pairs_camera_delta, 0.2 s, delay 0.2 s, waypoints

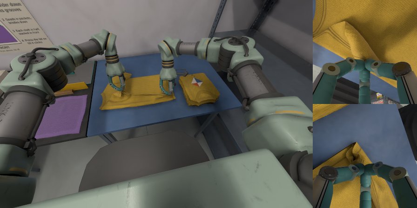R 71 -64 660, 8 85 53, -75 40 -52, 0, tips 0 -8 143, 5 3 142, -7 5 142. L -199 -86 642, 6 79 60, 29 -59 75, 0, tips 0 9 143, 6 -4 143, -4 -3 142. Base. Head -12 54. Camera 551, 0 -58 -82

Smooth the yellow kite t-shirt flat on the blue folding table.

R: position x=+5 y=+5 z=-16 rotation rx=-1.3 ry=+0.0 rz=+0.1 grip=+14 thumb thumb_x=+0 thumb_y=+18 thumb_z=-11 index index_x=-21 index_y=-12 index_z=-17 middle middle_x=+23 middle_y=-14 middle_z=-18 | L: position x=+3 y=+7 z=-33 rotation rx=-2.9 ry=+0.2 rz=-0.2 grip=+17 thumb thumb_x=+0 thumb_y=-19 thumb_z=-12 index index_x=-23 index_y=+14 index_z=-19 middle middle_x=+22 middle_y=+13 middle_z=-18 | base forward=+0 left=+0 turn_left=+0.0 | head pan=-0.1 tilt=+0.0
